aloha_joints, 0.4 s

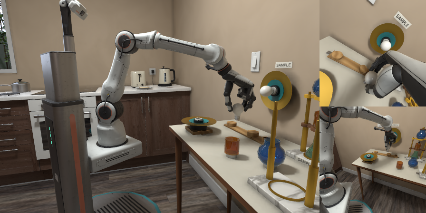R joints 53 13 92 4 46 -39, 496 -485 167, 0 -2 -100, 81 -58 1, 48, tips 21 31 177, 33 99 178, 9 101 177, -14 60 80, -31 59 72. Torso joints 332. Base. Camera -427 -929 366, 66 73 -19, 74 -68 -3
[0.929, 0.227, 1.609, 0.075, 0.801, -0.686, 0.35, 0.021, 0.031, 0.177, 0.033, 0.099, 0.178, 0.009, 0.101, 0.177, -0.014, 0.060, 0.080, -0.031, 0.059, 0.072, 0.332, 0.000, 0.000, 0.000]

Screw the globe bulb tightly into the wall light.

[0.925, 0.093, 1.711, 0.217, 0.992, -1.110, 0.24, 0.022, 0.046, 0.174, 0.032, 0.092, 0.176, 0.009, 0.093, 0.175, -0.015, 0.060, 0.079, -0.030, 0.059, 0.073, 0.332, 0.000, 0.000, 0.000]
